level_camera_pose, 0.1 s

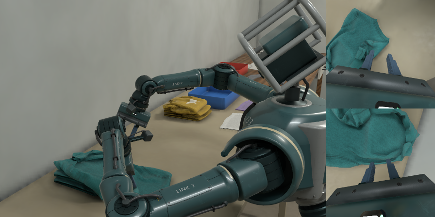R -138 539 1345, -39 92 -6, -92 -39 2, 33. L -91 557 1079, 20 89 40, 18 37 -91, 36. Base. Camera 676, 0 30 95, 100 0 0
R465635586461592494408461502033 L477639520520589540518537409036 B500500500

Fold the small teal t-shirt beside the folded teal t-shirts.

R471635587466593490407465487033 L478640520520589541509540409036
